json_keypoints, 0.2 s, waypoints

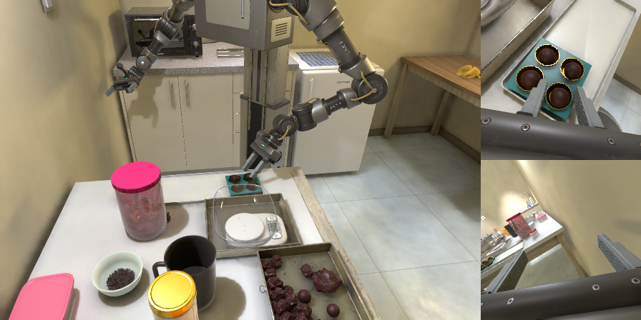R 318 -545 152, 82 57 -7, 54 -81 -23, 110. L 291 256 50, 64 -22 -74, -32 -95 0, 43. Base. Camera 1024 855 711, -63 -55 -54, -66 75 1
{"right": {"points": [219.0, -612.9, 160.8, 282.5, -492.3, 167.2, 352.6, -597.7, 137.7]}, "left": {"points": [214.9, 282.6, 138.6, 281.0, 226.7, 49.8, 301.3, 286.3, 49.7]}, "base": [0.0, 0.0, 0.000]}

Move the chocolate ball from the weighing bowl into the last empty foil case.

{"right": {"points": [219.0, -612.9, 160.9, 282.5, -492.2, 167.3, 352.6, -597.6, 137.8]}, "left": {"points": [225.2, 281.7, 177.7, 296.0, 226.2, 92.2, 315.3, 286.1, 92.4]}, "base": [-0.1, 0.0, 0.000]}
